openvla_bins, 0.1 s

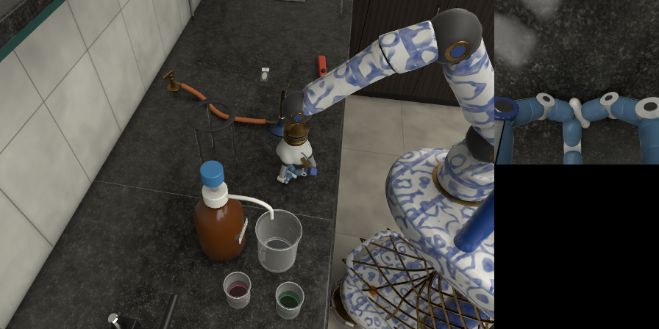R 125 29 1048, 4 63 77, -99 -6 9, 7, tips 0 -12 131, 12 7 131, -9 0 129. Camera 828, -3 -64 -77

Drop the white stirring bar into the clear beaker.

128 127 128 128 128 128 0 128 128 128 128 128 128 128 129 129
